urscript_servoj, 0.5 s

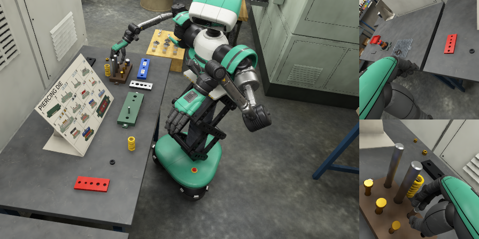R joints 103 130 -110 129 -104 38 -160, 328 -460 928, 13 19 -97, 97 -25 8, 16, tips 15 31 125, 24 61 126, 6 63 126, -10 40 66, -21 39 60. L joints 70 59 -23 105 65 -104 25, 500 338 1189, 0 0 -100, -100 0 0, 96, tips 15 12 123, 21 -106 124, 4 -106 125, -13 -107 122, -28 -104 102. Torso joints 272. Base. Camera 964 806 1849, -50 -51 -70, -78 61 11
servoj([1.7937, 2.2655, -1.9284, 2.2556, -1.8219, 0.6692, -2.7902]) # right
rq_move(212) # right
set_thumb([0.015, 0.031, 0.125]) # right
set_index([0.024, 0.061, 0.126]) # right
set_middle([0.006, 0.063, 0.126]) # right
set_ring([-0.010, 0.040, 0.066]) # right
set_little([-0.021, 0.039, 0.060]) # right
servoj([1.2205, 1.0251, -0.3939, 1.8244, 1.1345, -1.8192, 0.4382]) # left
rq_move(0) # left
set_thumb([0.015, 0.012, 0.123]) # left
set_index([0.021, -0.106, 0.124]) # left
set_middle([0.004, -0.106, 0.125]) # left
set_ring([-0.013, -0.107, 0.122]) # left
set_little([-0.028, -0.104, 0.102]) # left
set_torso([0.272])
set_base([0.000, 0.000, 0.0000])

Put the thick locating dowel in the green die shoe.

servoj([1.7906, 2.2657, -1.9343, 2.2561, -1.8284, 0.6627, -2.7872]) # right
rq_move(255) # right
set_thumb([0.015, 0.040, 0.125]) # right
set_index([0.024, 0.053, 0.126]) # right
set_middle([0.006, 0.058, 0.126]) # right
set_base([0.000, 0.000, -0.0003])
